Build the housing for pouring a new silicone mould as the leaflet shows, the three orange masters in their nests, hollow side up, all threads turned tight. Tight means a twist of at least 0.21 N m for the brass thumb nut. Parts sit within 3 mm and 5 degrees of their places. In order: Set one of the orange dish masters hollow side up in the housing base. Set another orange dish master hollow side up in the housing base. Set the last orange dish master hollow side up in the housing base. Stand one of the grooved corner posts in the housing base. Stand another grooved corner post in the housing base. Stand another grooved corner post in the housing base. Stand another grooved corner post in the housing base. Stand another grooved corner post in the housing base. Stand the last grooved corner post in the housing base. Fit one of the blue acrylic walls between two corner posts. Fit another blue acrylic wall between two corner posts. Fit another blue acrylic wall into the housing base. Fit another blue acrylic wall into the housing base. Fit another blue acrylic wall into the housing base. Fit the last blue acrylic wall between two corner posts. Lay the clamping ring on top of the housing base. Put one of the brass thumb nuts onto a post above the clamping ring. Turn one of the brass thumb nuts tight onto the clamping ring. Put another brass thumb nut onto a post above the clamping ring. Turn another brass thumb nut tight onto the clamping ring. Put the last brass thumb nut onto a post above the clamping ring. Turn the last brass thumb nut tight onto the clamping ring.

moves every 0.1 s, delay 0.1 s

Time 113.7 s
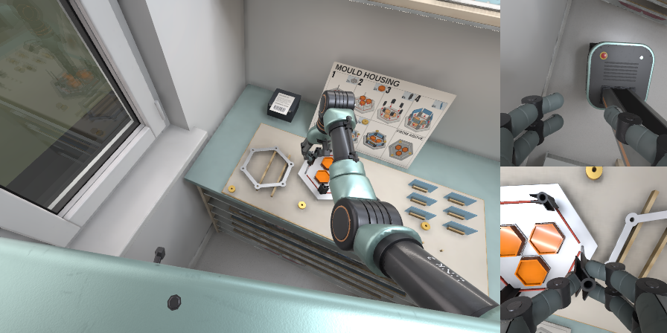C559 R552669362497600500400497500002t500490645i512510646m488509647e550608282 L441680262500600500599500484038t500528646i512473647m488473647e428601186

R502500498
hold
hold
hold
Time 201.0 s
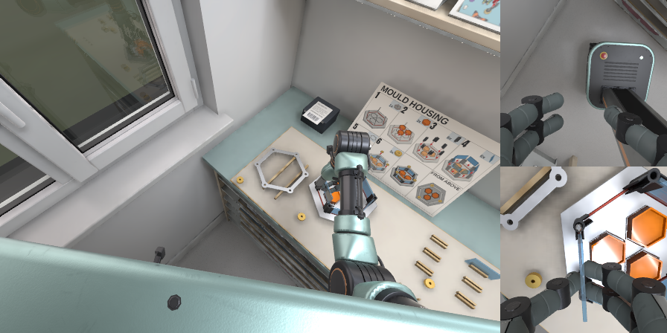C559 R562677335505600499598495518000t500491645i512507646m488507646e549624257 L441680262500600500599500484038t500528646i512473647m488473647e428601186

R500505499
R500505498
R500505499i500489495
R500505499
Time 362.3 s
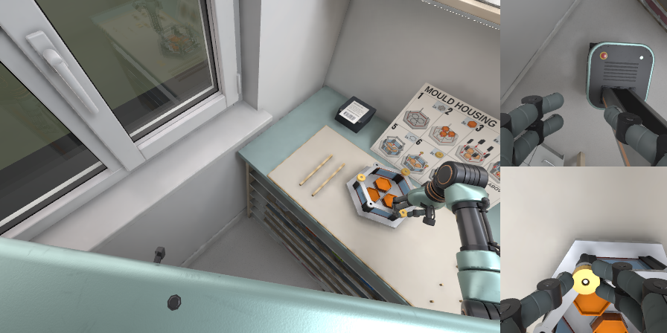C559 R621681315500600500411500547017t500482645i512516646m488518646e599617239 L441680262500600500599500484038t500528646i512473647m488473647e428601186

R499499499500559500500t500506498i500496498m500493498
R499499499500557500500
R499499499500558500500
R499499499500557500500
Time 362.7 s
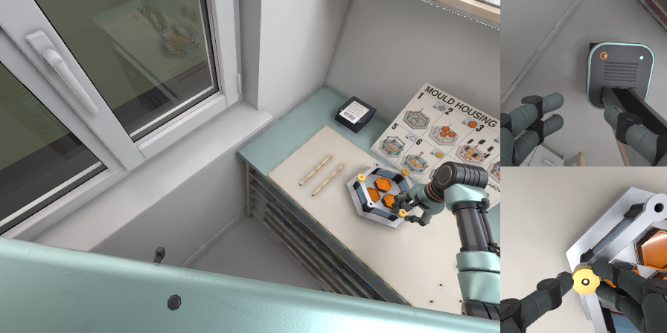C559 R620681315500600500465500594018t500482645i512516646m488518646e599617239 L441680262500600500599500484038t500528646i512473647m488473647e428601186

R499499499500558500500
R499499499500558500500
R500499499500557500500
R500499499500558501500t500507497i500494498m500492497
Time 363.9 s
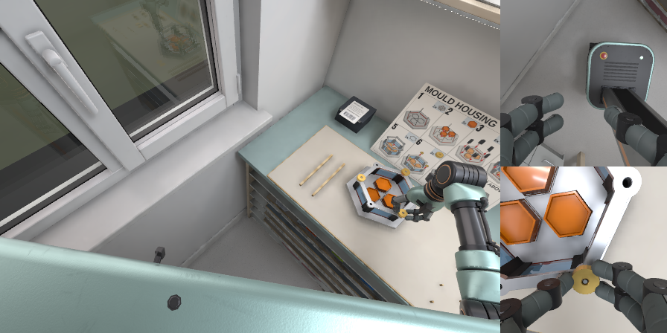C559 R620681316500600500577500436017t500482645i512515646m488518646e598617239 L441680262500600500599500484038t500528646i512473647m488473647e428601186

R499498499500557500500
R499499499500558500500
R499498499500553500500
R499498499500534500500
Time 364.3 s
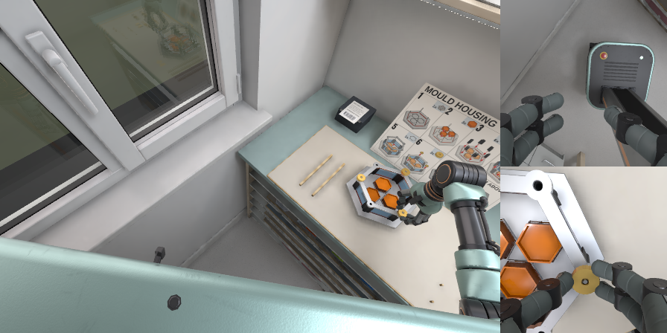C559 R620681316500600500507500400017t500482645i512515646m488518646e598617239 L441680262500600500599500484038t500528646i512473647m488473647e428601186

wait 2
R499498499500500500500
Rt500507498i500495499m500493498
R498497499t500503499i500498499m500498499
R498496499500498500500t500499500i500501500m500501500
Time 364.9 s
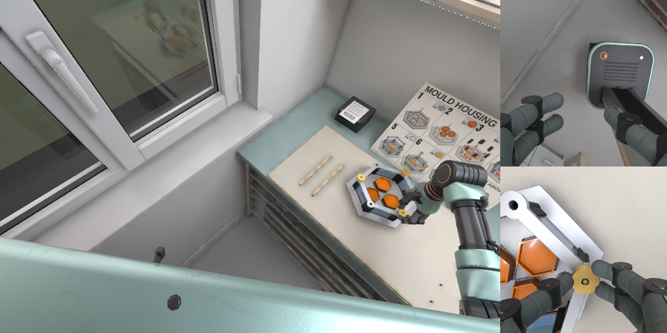C559 R620681316500600500495500400018t500482645i512516647m488518646e598617240 L441680262500600500599500484038t500528646i512473647m488473647e428601186

R498496499500493500500t500498500i500502500m500502500
R498495499500485500500t500497500i500503500m500503500
R499495499501468500500t500496500i500504500m500504500
R499497499501453500500t500495500i500507500m500505500
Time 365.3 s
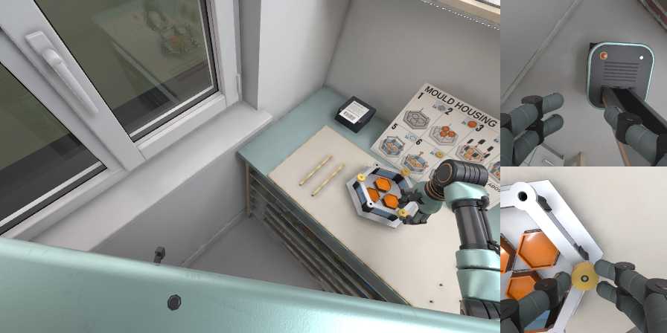C559 R620680316500600500512500401023t500479646i512519647m488520646e598617239 L441680262500600500599500484038t500528646i512473647m488473647e428601186

R499499499500446500500i500506500
R499499499500444500500i500504500m500502500
R499499499500444500500
R499499499500443499500
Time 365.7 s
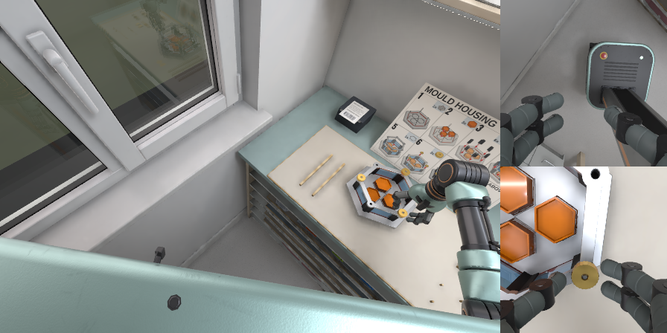C559 R620680316499600500585501447033t500475646i512524647m488524647e599617239 L441680262500600500599500484038t500528646i512473647m488473647e428601186

R499499499501444499500
R499499498501444500500
R500499498500443500500
R500499499500444500500
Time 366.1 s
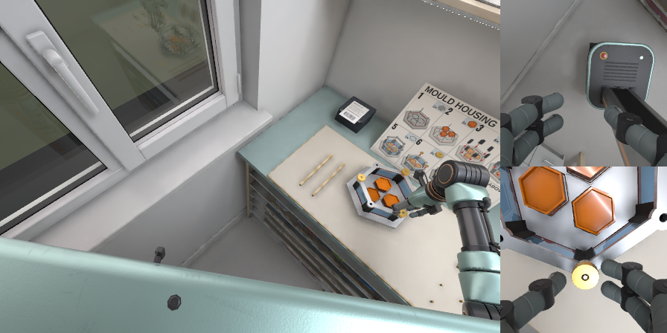C559 R620680315500600500596500526033t500475646i512525647m488524647e599617239 L441680262500600500599500484038t500528646i512473647m488473647e428601186

R499499499500444500500
R500499499500443500500
R500499499500444500500
R500499499501443500500
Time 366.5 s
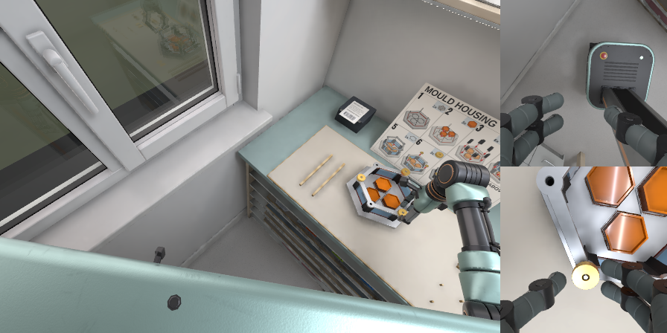C559 R620680315499600500547500588033t500475646i512525647m488524647e599617239 L441680262500600500599500484038t500528646i512473647m488473647e428601186

R500499499501443500500
R500499499500444499500
R500499500500443499500
R499499500500443500500
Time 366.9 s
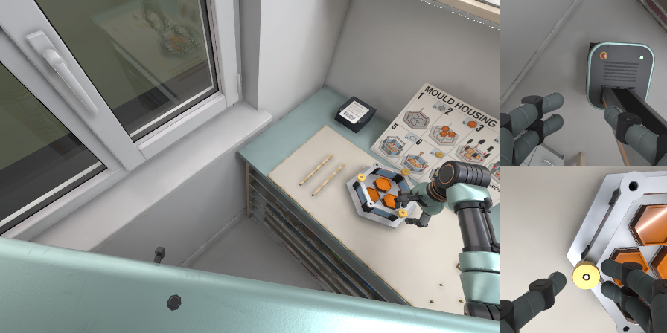C559 R620680315500600500467500594033t500475646i512525647m488524647e599617239 L441680262500600500599500484038t500528646i512473647m488473647e428601186

R499499500500443500500
R500499500500442500500
R500499500500444500500
R500499500501444500500
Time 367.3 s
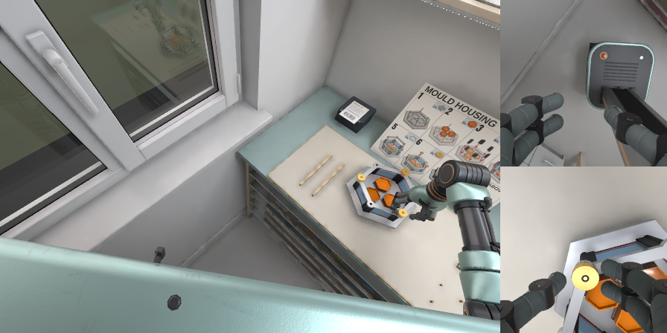C559 R621680315499600500408499540033t500475646i512525647m488524647e599616239 L441680262500600500599500484038t500528646i512473647m488473647e428601186

R499499500501442500500
R499499500500442499500
R499499500500444499500
R499500500500444500500
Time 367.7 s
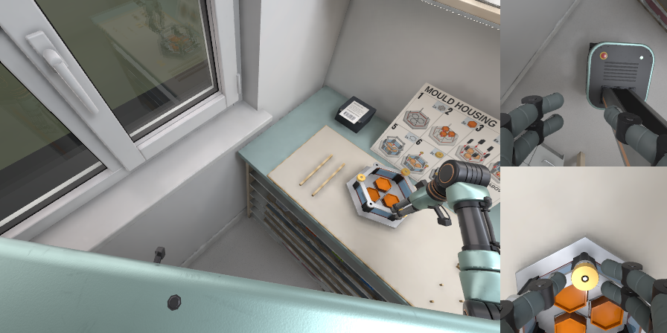C559 R621680316500600500409500458033t500475646i512525647m488524647e599617239 L441680262500600500599500484038t500528646i512473647m488473647e428601186

R499502500500444500500
R499503500500447500500
R499502500501466500500
R499500500501487500500
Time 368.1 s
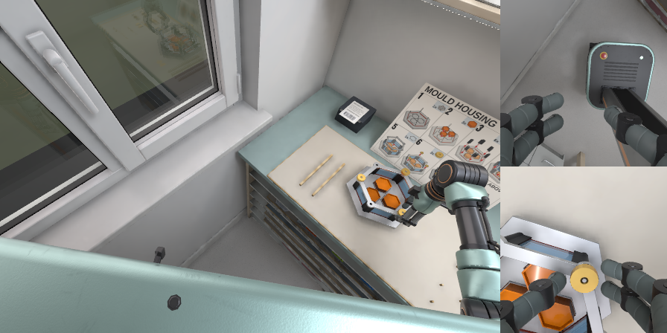C559 R620681316499600500456500410033t500475646i512525647m488524647e599617240 L441680262500600500599500484038t500528646i512473647m488473647e428601186

hold
hold
R499499499500501500500t500505500i500495500m500496500
R499499499500502500500i500494500m500495500
R500499499500503500500t500505500
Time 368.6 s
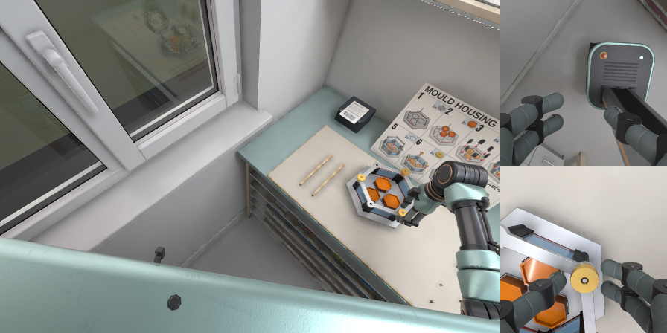C559 R620681316499600500458500409029t500476646i512523647m488523647e599617239 L441680262500600500599500484038t500528646i512473647m488473647e428601186

R500498500500505499500t500506500i500494500m500495500
R500499500500511499500t500501500i500494500m500495500
R499499499500517500500i500494500m500495500
R499499499500527500500t500504498i500497499m500498499
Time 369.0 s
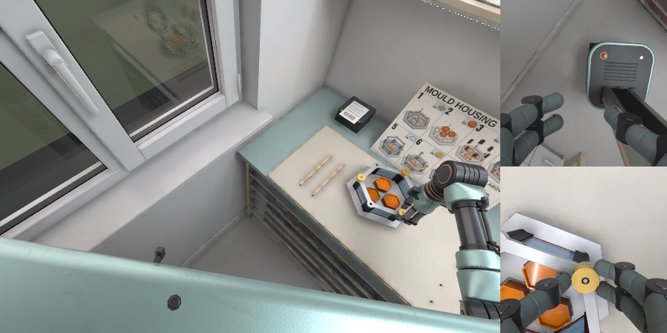C559 R621681316500600500447500415021t500480646i512517647m488519647e599617239 L441680262500600500599500484038t500528646i512473647m488473647e428601186

R499499499500537500500t500511496i500495497m500494497
R500499500500547500500t500517494i500493496m500490496
R500499500500553501500t500517494i500491497m500488496
R499498499500557500500i500491497m500488496
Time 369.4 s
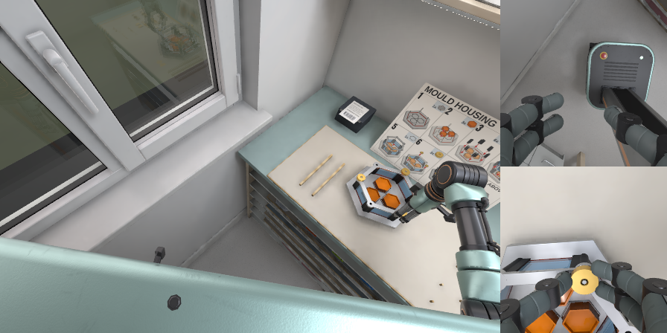C559 R621681315500600500410500457017t500482645i512515646m488518646e599617239 L441680262500600500599500484038t500528646i512473647m488473647e428601186

R499498499500557500500t500514494
R499498499500558500500i500490496m500487495
R499498500500557500500
R499498500500559500500
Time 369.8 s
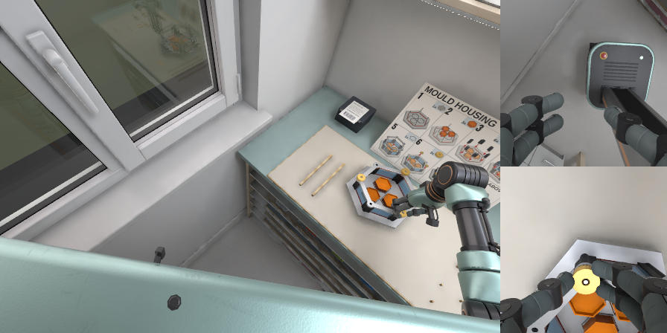C559 R621681315499600500407499537017t500483645i512516646m488519647e599617239 L441680262500600500599500484038t500528646i512473647m488473647e428601186

R499498500500558500500
R499498500500558500500
R499498500500558500500
R499498500500558500500
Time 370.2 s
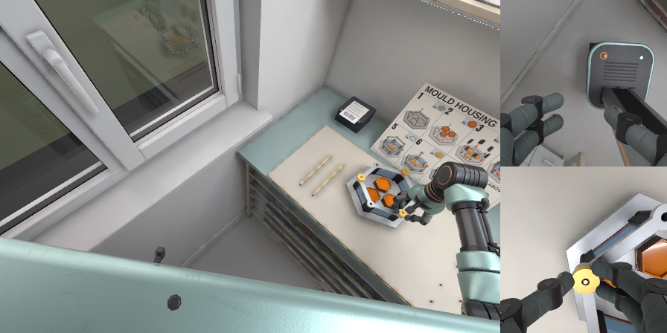C559 R620681315500600500466500594017t500483645i512515646m488518646e599617239 L441680262500600500599500484038t500528646i512473647m488473647e428601186

R500498499500557500500
R500498499500557500500
R500498499500557500500
R500498499500558500500
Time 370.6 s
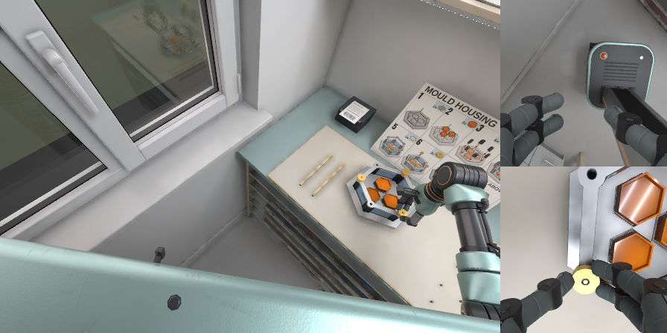C559 R620681315500600501547500588017t500483645i512515646m488518646e599617238 L441680262500600500599500484038t500528646i512473647m488473647e428601186

R500498499500557500500
R500498499499556500500
R500498499499558500500
R500498499500559500500
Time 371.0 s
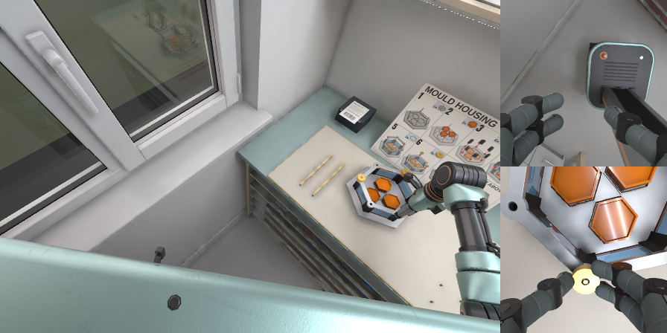C559 R620681315500600500597500525017t500483645i512515646m488518646e598617239 L441680262500600500599500484038t500528646i512473647m488473647e428601186

R500498499500555500500
R500498498500542500500
R499499498500487500500
Ri500493497
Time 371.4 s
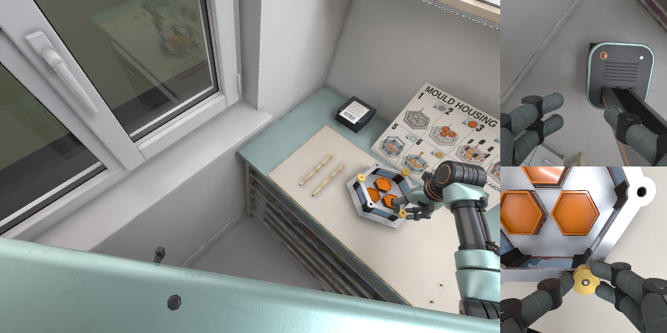C559 R620681316500600501593500463016t500483645i512514646m488518646e598617239 L441680262500600500599500484038t500528646i512473647m488473647e428601186

hold
hold
hold
R500499499500508500500t500516493i500488496m500486495
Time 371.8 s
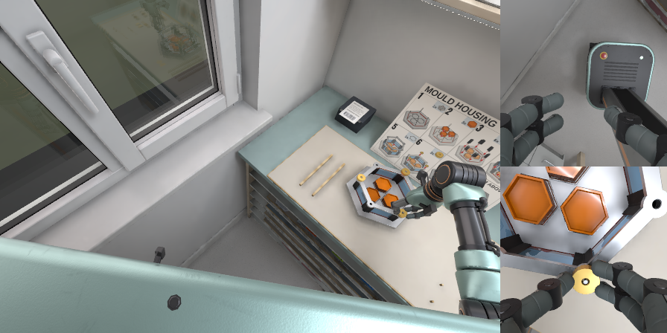C559 R620681316500600500599500487017t500483645i512516646m488518646e598617239 L441680262500600500599500484038t500528646i512473647m488473647e428601186

R500498499500517500500t500518492i500487495m500484494
R500498499500520500500
R500499499500520500500t500519492
R499499498500520500500
